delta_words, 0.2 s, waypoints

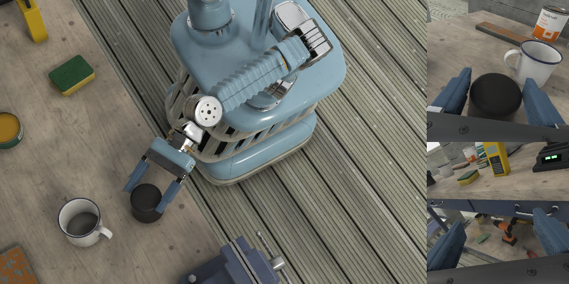R -239 1286 1253, -41 18 -90, -89 15 43, 94. L -101 1249 482, -53 28 -80, -83 0 56, 71. Camera 2226, 3 90 44, 100 -3 0

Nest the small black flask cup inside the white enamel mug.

R tipaway 0 L left 3 up 41 near 1 tipnear 1 cw 1 tipleft 1 close 2
